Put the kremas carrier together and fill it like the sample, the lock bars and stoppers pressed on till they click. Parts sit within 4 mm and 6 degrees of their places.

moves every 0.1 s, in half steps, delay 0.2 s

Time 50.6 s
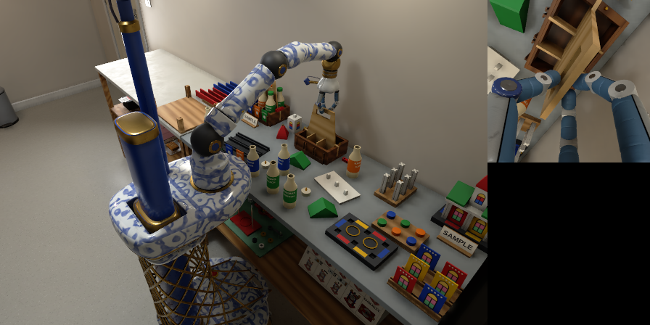C537 R580678584498600497577504564017t500482647i513508645m485508646e518611535

R556470443507502505500i507504501
R568500431507504505500
R568528431507504503500
R558554440507502503500t500499500
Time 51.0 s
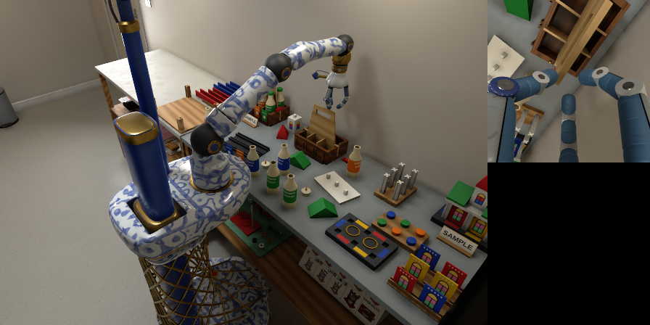C537 R590674574495600501578503563030t500477647i520511646m480512646e524614530

R548572449506502502500
R539586458506504500500
R535592463506504500500
R529594467506502500500
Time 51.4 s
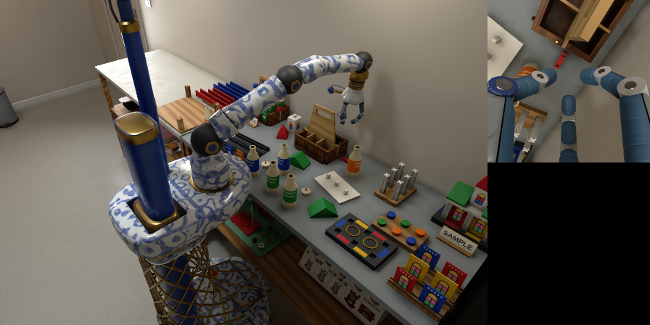C537 R600689562493600507579501561032t500476647i521512646m479512646e531622523

R525596471506502502500
R517590479504502502500
R513582486504502500500
R507566494
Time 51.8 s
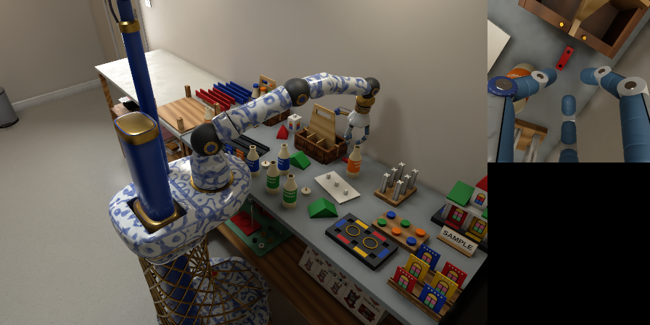C537 R606712556491599511580500560032t500476647i521512646m479512646e537633520

R501546498503502499500
R500524500
R500506500
hold
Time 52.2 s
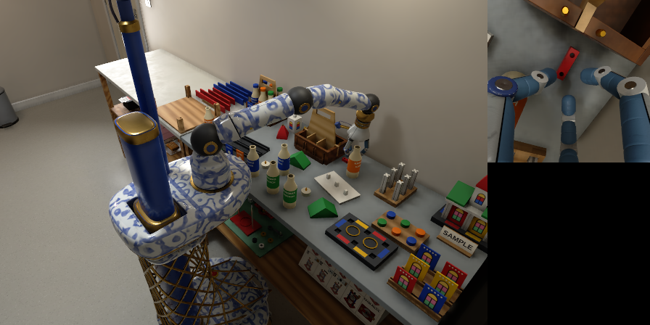C537 R607720555492599513581499559032t500476647i521512646m479512646e539637519

hold
hold
R497522501498500499500
R497544503t500503500i498499500m502499500
R498548506t500505500i496498500m504498500
